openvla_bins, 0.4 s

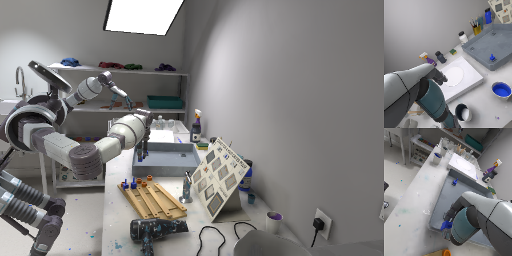R -290 157 1689, -9 99 7, 3 -6 100, 18, tips 21 39 153, 30 78 154, 5 78 155. L -536 -146 2245, -8 96 28, -99 -4 -13, 119, tips 21 14 152, 30 -130 154, 6 -130 154. Base. Camera 1560, 8 -96 -27

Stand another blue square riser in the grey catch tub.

137 148 185 127 147 133 8 128 128 128 128 128 128 128 128 128 128 128 128 128 128 128 255 128 128 128 128 128 128 128 128 128 128 128 128
